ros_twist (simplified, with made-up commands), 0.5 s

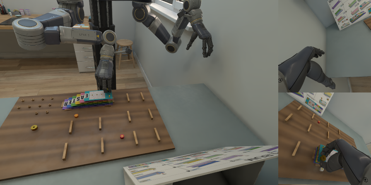R 434 -140 873, 0 0 -100, 87 -50 0, 18, tips 15 31 124, 24 62 126, 6 65 125, -10 40 58, -22 40 52. L 495 337 1032, 4 1 -100, -99 -10 -4, 96, tips 15 12 123, 21 -106 124, 4 -106 125, -13 -107 122, -28 -104 102. Base. Camera 1000 -304 1311, -67 41 -62, 46 88 8

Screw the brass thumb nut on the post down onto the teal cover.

right_twist: {linear: {x: -0.002, y: -0.004, z: -0.002}, angular: {x: -0.01, y: 0.02, z: 1.76}}
right_gripper: {position: 0.026}
right_thumb: {thumb_x: 0.000, thumb_y: -0.006, thumb_z: 0.001}
right_index: {index_x: -0.001, index_y: 0.009, index_z: 0.001}
right_middle: {middle_x: 0.000, middle_y: 0.003, middle_z: 0.000}
right_ring: {ring_x: 0.000, ring_y: 0.000, ring_z: 0.009}
right_little: {little_x: 0.000, little_y: -0.001, little_z: 0.006}
left_twist: {linear: {x: -0.001, y: -0.001, z: 0.001}, angular: {x: 0.00, y: 0.00, z: 0.00}}
left_gripper: {position: 0.096}
left_thumb: {thumb_x: 0.000, thumb_y: 0.000, thumb_z: 0.000}
left_index: {index_x: 0.000, index_y: 0.000, index_z: 0.000}
left_middle: {middle_x: 0.000, middle_y: 0.000, middle_z: 0.000}
left_ring: {ring_x: 0.000, ring_y: 0.000, ring_z: 0.000}
left_little: {little_x: 0.000, little_y: 0.000, little_z: 0.000}
cmd_vel: {linear: {x: 0.000, y: 0.000}, angular: {z: 0.000}}
